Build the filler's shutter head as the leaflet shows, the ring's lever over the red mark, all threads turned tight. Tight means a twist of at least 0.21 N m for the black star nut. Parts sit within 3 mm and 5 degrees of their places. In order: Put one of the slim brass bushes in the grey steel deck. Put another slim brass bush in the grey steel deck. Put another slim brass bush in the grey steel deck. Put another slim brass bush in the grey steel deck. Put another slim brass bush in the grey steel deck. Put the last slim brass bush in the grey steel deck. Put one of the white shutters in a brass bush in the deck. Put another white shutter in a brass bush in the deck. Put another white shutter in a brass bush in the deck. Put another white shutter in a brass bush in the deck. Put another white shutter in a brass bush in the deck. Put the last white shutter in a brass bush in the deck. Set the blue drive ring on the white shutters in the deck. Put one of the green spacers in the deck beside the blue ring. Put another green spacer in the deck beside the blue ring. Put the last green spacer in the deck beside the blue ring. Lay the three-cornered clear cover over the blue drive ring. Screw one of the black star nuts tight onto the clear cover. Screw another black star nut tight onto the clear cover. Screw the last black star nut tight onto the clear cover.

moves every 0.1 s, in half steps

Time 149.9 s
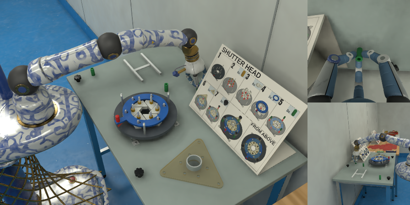C543 R539740532521598500507498600013t500486647i514508647m488507647e454663498

R498484499t500509496i489494494m511493494
R494466498t500508496i489494494m511494494
R482438496
R467418491m510495495
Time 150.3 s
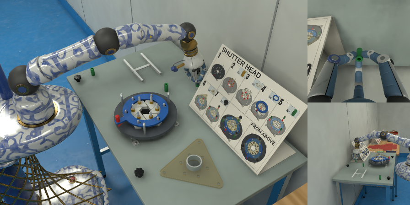C543 R538733531521598500507498600012t500487646i514508646m489506646e452657497

R439420480501500503500
R414438468501500504500e449392443
R397452460500500506500
R392462458
